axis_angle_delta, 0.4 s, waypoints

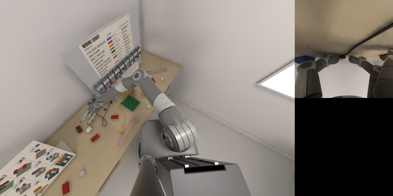R 389 688 10, 1 70 -71, -98 14 13, 26, tips 0 -26 157, 30 125 157, 0 24 160, -30 123 159. Base. Head -4 62. Camera 4 152 921, 47 -3 -88, -7 -100 0

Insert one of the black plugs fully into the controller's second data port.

position: -0.2 -0.2 0.2; rotation: -0.26 0.97 -0.04 0.2; gripper: 2.7; thumb: 0.0 -0.1 0.2; index: 0.0 0.1 0.0; middle: 0.0 0.0 0.0; ring: 0.0 0.2 -0.2
base: 0.0 0.0 0.0
head: 0.1 0.0
